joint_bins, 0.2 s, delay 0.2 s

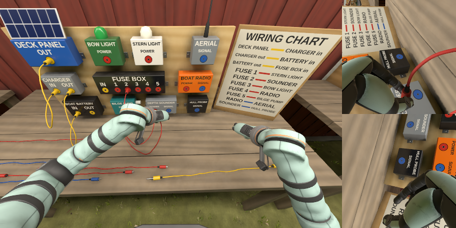R joints 16 34 1 137 52 -103 -1, 470 -297 152, 50 -50 -71, 71 70 0, 12, tips 13 22 104, 13 57 105, 5 37 63. L joints 51 31 -37 116 54 -89 3, 536 48 165, 66 20 -73, -28 96 0, 3, tips 13 -27 104, 13 -48 105, 6 -38 53. Torso joints 233. Base. Head 0 36. Camera 152 -1 561, 72 0 -70, 0 -100 0

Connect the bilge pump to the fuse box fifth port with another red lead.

128 128 128 128 128 128 128 37 128 128 128 128 128 128 128 128 128 133 134 133 137 145 121 133 0 128 128 128 128 128 128 128 128 128 128 128 128 128 128 128
